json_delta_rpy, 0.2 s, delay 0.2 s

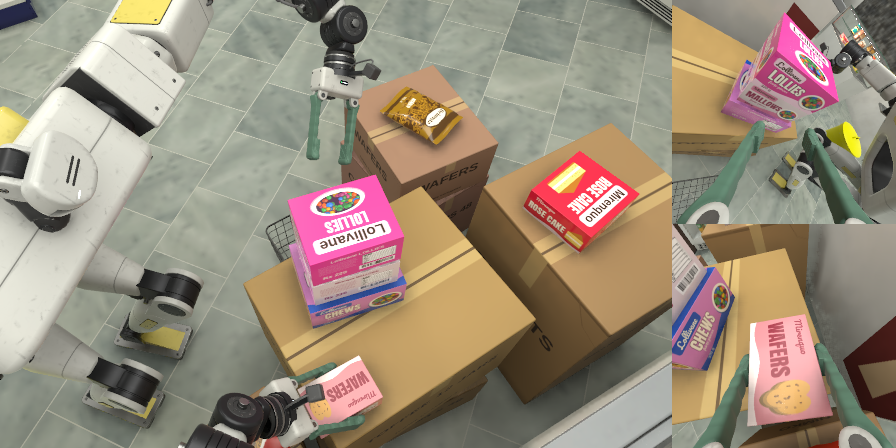R 662 -39 586, 50 50 -70, 71 -71 0, 92. L 524 370 753, 11 -83 -55, -71 -45 54, 60. Camera 747 -254 1582, -17 49 -86, 96 28 -3

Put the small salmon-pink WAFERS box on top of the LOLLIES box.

{"right": {"position": {"x": -0.2, "y": -0.1, "z": 39.9}, "grip": 0.66}}
